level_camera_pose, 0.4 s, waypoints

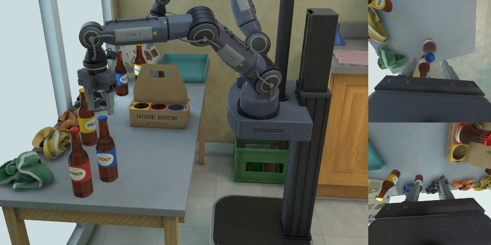R -161 436 1739, -27 96 3, -14 -1 -99, 51. L -261 465 1083, 0 100 0, 88 0 -48, 65. Base. Camera 719, -1 43 90, 100 1 0
R460609685473596503486499401051 L435616521500600500588500452065 B500500500

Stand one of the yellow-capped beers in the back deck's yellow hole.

R452610709469595504486500401059
